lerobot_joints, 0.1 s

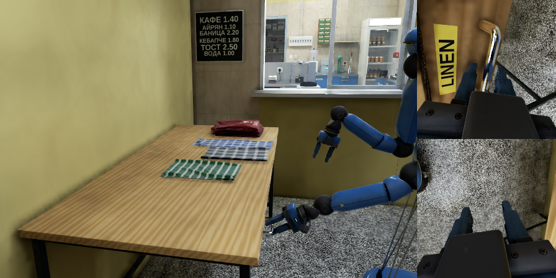R joints -2 -2 126 0 -107 -88, 457 -200 863, 31 1 -95, 95 0 31, 50. L joints -1 11 61 -4 -11 -86, 664 208 691, 87 0 -50, -50 0 -87, 32. Torso joints 627. Base. Camera 612 1436 1359, 23 -94 -25, -97 -23 -2
{"right_j1.pos": -2.4, "right_j2.pos": -1.8, "right_j3.pos": 126.2, "right_j4.pos": 0.0, "right_j5.pos": -106.6, "right_j6.pos": -87.8, "right_grip.pos": 53, "left_j1.pos": -1.0, "left_j2.pos": 10.5, "left_j3.pos": 60.6, "left_j4.pos": -3.6, "left_j5.pos": -11.1, "left_j6.pos": -86.1, "left_grip.pos": 34, "t1.pos": 626.8, "forward.pos": 0.0, "left.pos": 0.0, "turn_left.pos": 0.0}

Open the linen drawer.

{"right_j1.pos": -2.4, "right_j2.pos": -1.8, "right_j3.pos": 126.2, "right_j4.pos": 0.0, "right_j5.pos": -106.6, "right_j6.pos": -87.8, "right_grip.pos": 53, "left_j1.pos": -1.0, "left_j2.pos": 10.6, "left_j3.pos": 60.4, "left_j4.pos": -3.6, "left_j5.pos": -11.1, "left_j6.pos": -86.1, "left_grip.pos": 0, "t1.pos": 626.8, "forward.pos": 0.2, "left.pos": 0.2, "turn_left.pos": 0.0}
